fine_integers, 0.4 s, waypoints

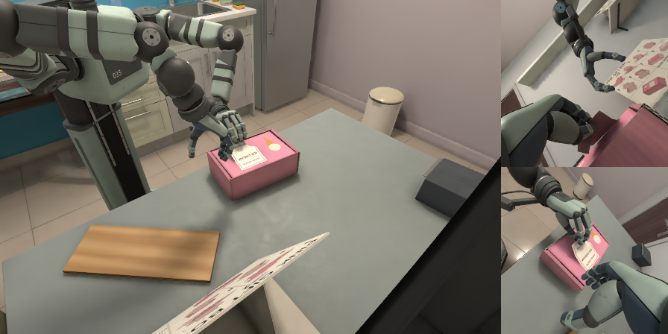R 519 -192 967, -18 -25 -95, 64 70 -31, 60, tips 12 3 104, 18 75 105, 3 75 105, -11 76 102. L 535 -68 927, 69 -52 -50, -39 31 -87, 0, tips 13 -36 103, 18 -44 105, 3 -46 105, -11 -43 102. Base. Camera 833 -638 1379, -31 69 -65, 92 39 -3
51864,-19163,96740,-10866,-28221,4695,5990,1241,285,10422,1782,7544,10530,345,7525,10529,-1075,7649,10167,53480,-6813,92734,-10547,21450,-12330,0,1281,-3646,10327,1800,-4441,10508,337,-4576,10484,-1070,-4307,10192,0,0,0

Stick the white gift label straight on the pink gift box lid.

51827,-19188,96742,-10866,-28217,4697,5995,1249,276,10419,1780,7510,10541,340,7506,10528,-1079,7666,10168,53119,-6568,91911,-10544,21462,-12314,0,1283,-4644,9927,1727,-3589,10105,354,-4282,10335,-1048,-4194,10141,21,15,-1
